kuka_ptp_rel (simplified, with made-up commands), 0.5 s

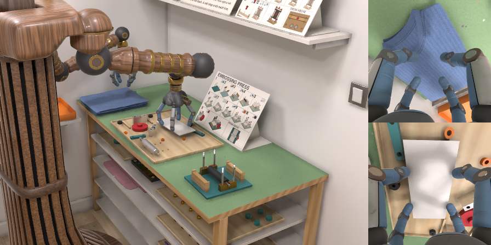R joints 19 81 -108 90 81 -72 -60, 665 17 49, 0 0 -100, -69 72 0, 119, tips 0 -69 179, 72 6 179, 5 69 179, -69 -5 179. L joints 62 48 -58 94 45 -116 98, 665 508 136, 0 0 -100, 0 -100 0, 70, tips 0 45 179, 45 0 179, 0 -45 179, -45 0 179. Torso joints 372. Base. Camera -706 -1751 1030, 57 71 -40, 78 -62 1

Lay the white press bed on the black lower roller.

R: PTP_REL {A1 1.59, A2 1.98, A3 2.04, A4 2.98, A5 1.34, A6 -2.39, A7 2.05}
R: GRIP(103.8)
L: PTP_REL {A1 0.02, A2 -0.02, A3 0.00, A4 0.08, A5 0.00, A6 -0.03, A7 0.03}
L: GRIP(70.1)
